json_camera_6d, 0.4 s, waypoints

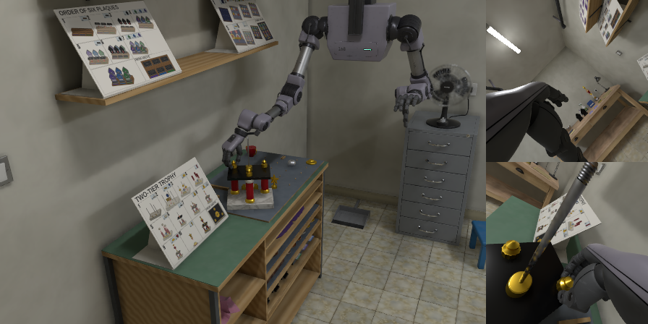R -42 12 2058, 5 92 38, -81 26 -52, 18, tips 13 31 124, 22 65 125, 5 63 124, -11 40 62, -27 38 56. L 640 -181 1804, -28 88 -38, 51 48 72, 96, tips 15 12 123, 26 -105 124, 5 -106 125, -16 -106 122, -40 -102 103. Base. Camera 975, -4 -92 -38
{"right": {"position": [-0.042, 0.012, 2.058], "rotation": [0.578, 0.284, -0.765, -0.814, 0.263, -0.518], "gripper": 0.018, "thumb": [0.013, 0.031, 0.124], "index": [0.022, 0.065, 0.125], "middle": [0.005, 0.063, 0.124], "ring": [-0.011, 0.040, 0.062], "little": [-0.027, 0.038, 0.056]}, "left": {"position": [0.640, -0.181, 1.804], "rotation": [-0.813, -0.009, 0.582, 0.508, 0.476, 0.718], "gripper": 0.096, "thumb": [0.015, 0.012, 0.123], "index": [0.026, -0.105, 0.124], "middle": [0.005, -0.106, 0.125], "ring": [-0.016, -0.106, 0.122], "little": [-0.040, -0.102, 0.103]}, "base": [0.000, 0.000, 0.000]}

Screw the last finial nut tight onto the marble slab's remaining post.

{"right": {"position": [-0.043, 0.013, 2.056], "rotation": [0.301, 0.353, -0.886, -0.952, 0.158, -0.261], "gripper": 0.021, "thumb": [0.013, 0.030, 0.123], "index": [0.022, 0.066, 0.125], "middle": [0.005, 0.064, 0.124], "ring": [-0.011, 0.040, 0.063], "little": [-0.027, 0.038, 0.056]}, "left": {"position": [0.640, -0.181, 1.803], "rotation": [-0.813, -0.010, 0.582, 0.508, 0.476, 0.718], "gripper": 0.096, "thumb": [0.015, 0.012, 0.123], "index": [0.026, -0.105, 0.124], "middle": [0.005, -0.106, 0.125], "ring": [-0.016, -0.106, 0.122], "little": [-0.040, -0.102, 0.103]}, "base": [0.000, 0.000, 0.000]}
